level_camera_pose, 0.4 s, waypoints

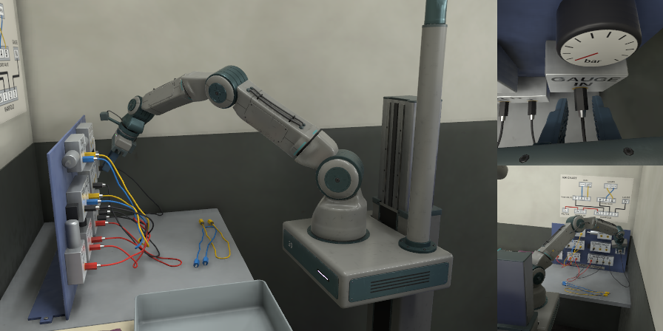R -468 346 1472, -57 82 3, -25 -20 95, 28. Base. Camera 555, 0 23 97, 100 1 0
R383586618443582503475480595028 B500500500

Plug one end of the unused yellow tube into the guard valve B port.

R389579618443582502475480595028
